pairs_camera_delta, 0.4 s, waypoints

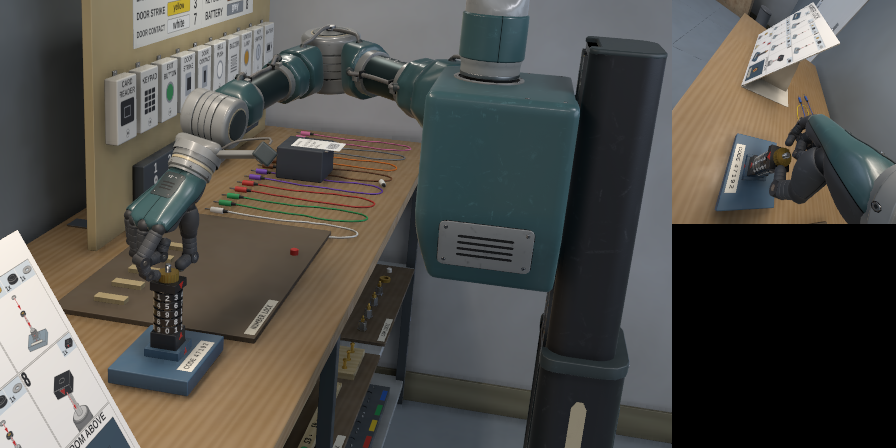R -221 70 1223, -8 95 32, -54 23 -81, 19, tips 17 23 107, 17 71 108, 6 43 74, -10 40 66, -22 39 59. Base. Camera 605, 6 -94 -32

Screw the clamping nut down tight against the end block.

position x=-2 y=-1 z=-3 rotation rx=+2.2 ry=-33.6 rz=-10.4 grip=+1 thumb thumb_x=+1 thumb_y=+0 thumb_z=+0 index index_x=+0 index_y=+0 index_z=+0 middle middle_x=+0 middle_y=+0 middle_z=+0 ring ring_x=+0 ring_y=+0 ring_z=+0 little little_x=+0 little_y=+0 little_z=+0 | base forward=+0 left=+0 turn_left=+0.0
